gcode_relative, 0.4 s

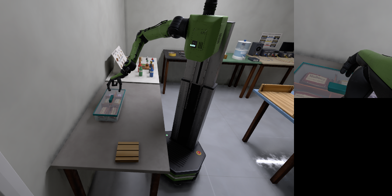R 376 -466 905, 38 23 -90, 51 -86 0, 60, tips 15 9 124, 24 84 125, 6 85 125, -10 41 66. Base. Camera 995 290 1433, -69 -50 -53, -61 79 5

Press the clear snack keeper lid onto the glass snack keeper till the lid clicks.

G91 G1 X-18.4 Y19.6 Z15.1 A-1.9 B2.9 C-2.8 S60.3
